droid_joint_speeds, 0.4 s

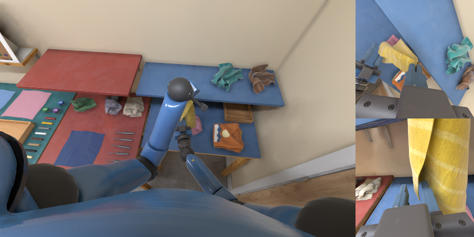R joints -39 -2 78 -96 -24 101, 545 43 994, 95 24 -17, 25 -97 0, 29. L joints -28 19 122 -8 -105 67, 542 1 1219, 57 -15 -81, 53 -68 50, 2. Torso joints 843. Base. Camera 98 7 1754, 51 6 -86, 11 -99 0

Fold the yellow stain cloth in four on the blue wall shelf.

[0.00, 0.00, -0.01, -0.01, 0.00, 0.01, 0.76, 0.00, 0.00, 0.00, 0.00, 0.00, 0.00, 1.00, 0.000, 0.000, 0.000, 0.000]
